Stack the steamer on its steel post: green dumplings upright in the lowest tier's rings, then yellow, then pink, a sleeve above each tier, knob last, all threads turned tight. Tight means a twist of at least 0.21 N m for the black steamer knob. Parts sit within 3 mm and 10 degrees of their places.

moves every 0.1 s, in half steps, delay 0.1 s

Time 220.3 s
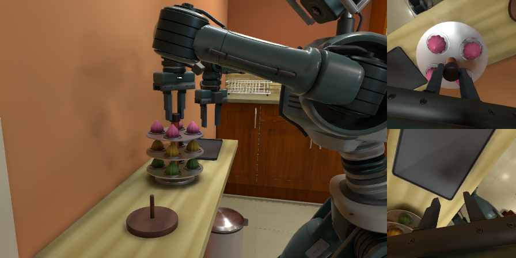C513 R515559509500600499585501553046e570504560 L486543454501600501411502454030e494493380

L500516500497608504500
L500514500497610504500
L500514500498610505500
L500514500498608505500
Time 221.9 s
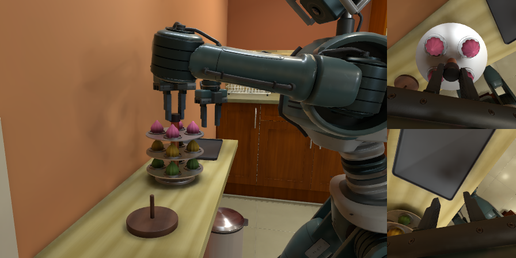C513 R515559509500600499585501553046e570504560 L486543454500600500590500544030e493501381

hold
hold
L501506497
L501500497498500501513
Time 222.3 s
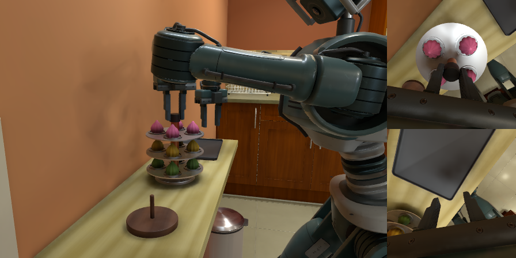C513 R515559509500600499585500553046e571504560 L486543454500600500592500540030e493501381

hold
L500498500
hold
L500500500500494500500
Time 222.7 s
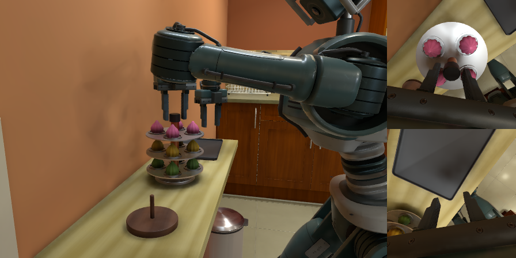C513 R514559509500600499585500553046e570504560 L486543454500600500592500540043e493501381

L500500500500456500500
L500500500500414500500
L500500500502396499500
L500502500502392499500
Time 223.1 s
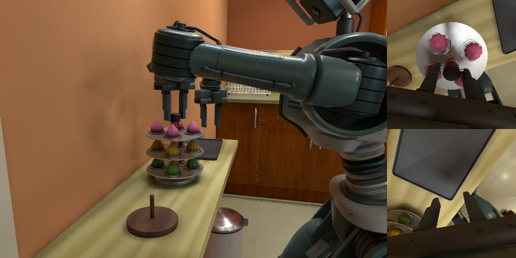C513 R514559509500600499585500553046e570504560 L486543454500600499566501575043e493500381

L500502500501392497500
L500500500501394497500
L500500500500392500500
L500500500500394500500
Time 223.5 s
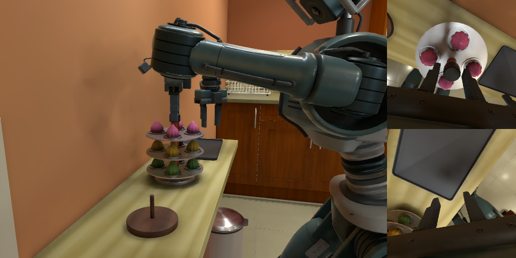C513 R514559509500600499585500553046e570504560 L486543454500600499479501598043e493498381

L501500502502394499500e504484498
L498500501502394499500
L500500500501394497500
L500500500501392497500
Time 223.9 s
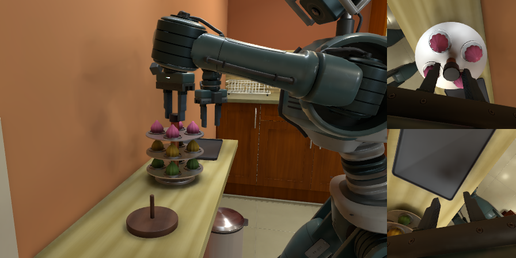C513 R514559509500600499585500553046e571504560 L486543454501600500414501552043e494495380

L500500500502392499500
L500500500502394499500
L500500500500394500500
L500500500500392500500
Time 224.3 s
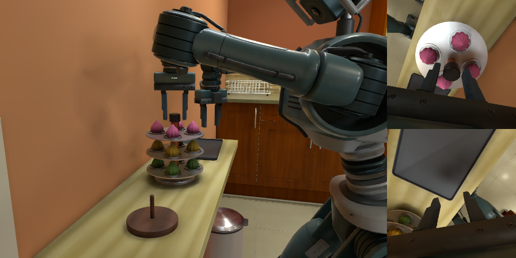C513 R514559509500600499585500553046e570504560 L486543454500600500404500472043e494493380

L500500500502394499500e505480497
L500500500501394497500
L500500500501392497500
L500500500502392499500
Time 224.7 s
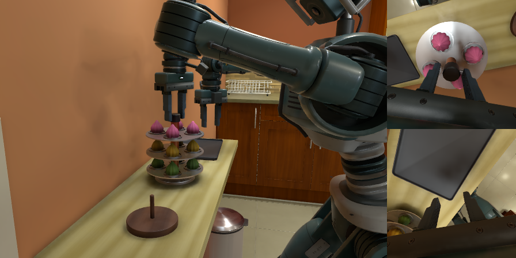C513 R514559509500600499585500553046e570504560 L486543454501600500446501416043e495490380

L500500500500394500500
L500500500499392498500
L500500500502394499500
L500500500502394499500e509476500
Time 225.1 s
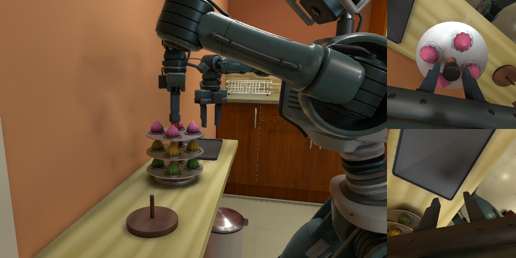C513 R514559509500600499585500553046e570504560 L486543454500600500525500403043e496486380

L500500500502394499500
L501500502500402500500
L500500500499438498500
hold
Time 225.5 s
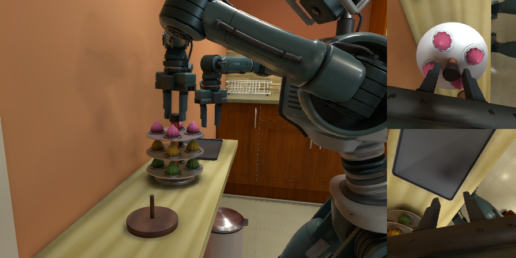C513 R514559509500600499585500553046e570504560 L486543454499600500586501448043e498481381

hold
L500500500500500500500
hold
L500500500500500500460
L500500500500500500460
L500500500500500500460
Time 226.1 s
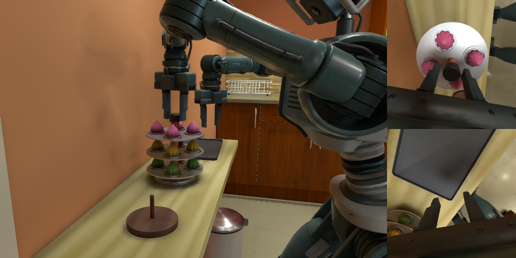C513 R514559509500600499585500553046e570504560 L486543454500600500586500449036e498481381

hold
L500502500
L500508500
L500514500500504500500
L500516500500518500500
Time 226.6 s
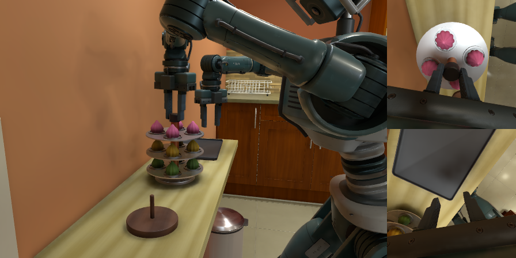C513 R515559509500600499585501553046e570504560 L486543454500600500586500449030e498481381

L500516500500532500500
L500516500500538500500
L500516500500538500500
L500516500500540500500
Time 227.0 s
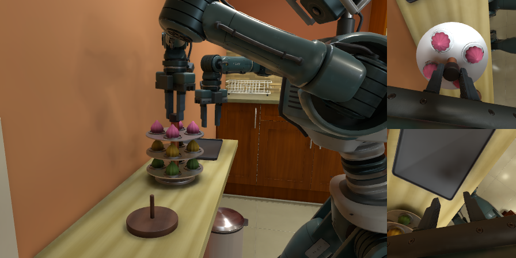C513 R515559509500600499585501553046e570504560 L486543454500600500575500433030e498483380

L500516500500540500500
L500516500498538501500
L500516500499540503500
L500516500501540502500
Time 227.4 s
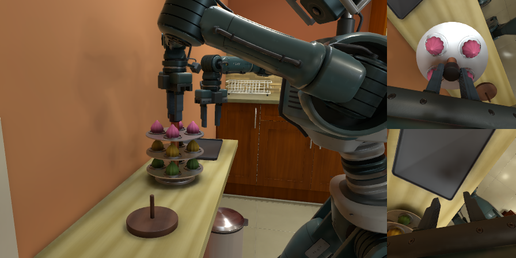C513 R515559509500600499585501553046e570504560 L486543454500600501552500415030e497484380

L500516500500540500500
L500516500500540500500
L500516500500540500500
L500516500501540502500
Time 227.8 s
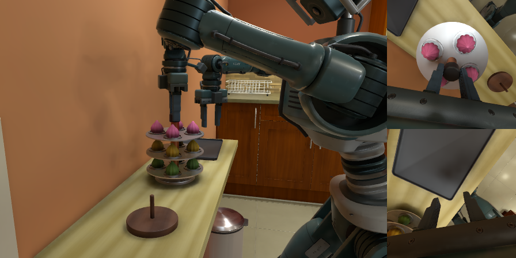C513 R515559509500600499585501553046e570504560 L486543454500600501521501402030e496486380

L500516500499538503500
L500516500498540501500
L500516500500540500500
L500516500500540500500
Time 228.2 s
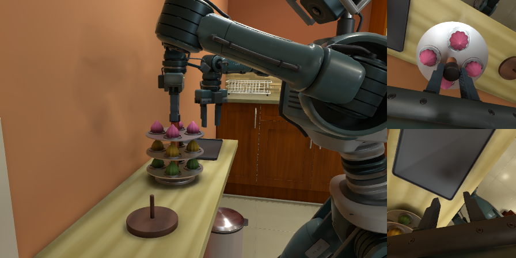C513 R515559509500600499585501553046e570504560 L486543454500600501492501400030e496488380

L500516500498540501500
L500516500498540501500
L500516500498540501500
L500516500498540501500
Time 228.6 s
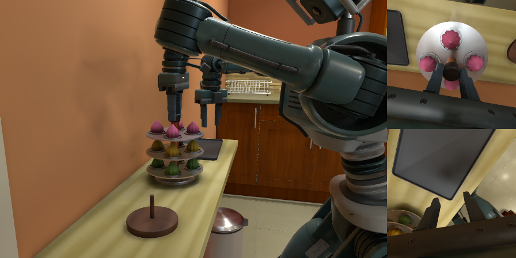C513 R515559509500600499585501553046e570504560 L486543454500600501466501406030e495489380

L500516500498540501500
L500516500498538501500
L500516500499540503500
L500516500499540503500
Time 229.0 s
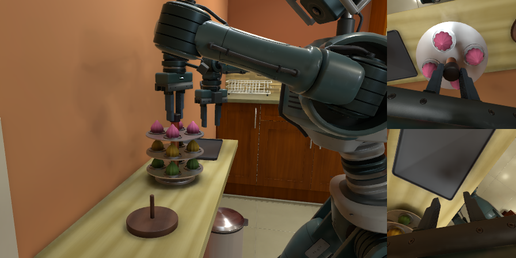C513 R515559509500600499585501553046e570504560 L486543454501600501438501422030e495491379

L500516500498540501500
L500516500498540501500
L500516500498540501500e499502503
L500516500498540501500e499502503
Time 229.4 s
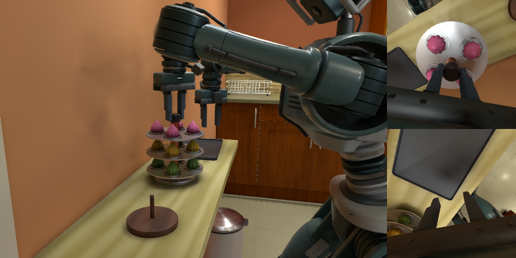C513 R515559509500600499585501553046e570504560 L486543454501600501419502441030e495492379

L500516500499540503500
L500516500497540504500
L500516500497538504500
L500516500497540504500
